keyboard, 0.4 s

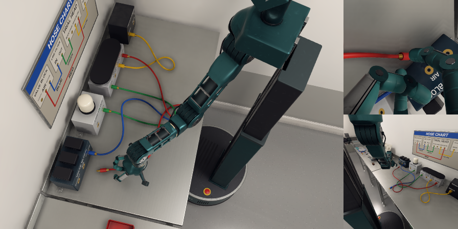R -152 1386 382, -62 78 -7, -77 -63 -9, 32, tips 0 29 106, 19 11 152, -19 11 152. Base. Camera 1440, 5 90 43, 100 -5 0

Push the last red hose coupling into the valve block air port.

> f1 q1 x1
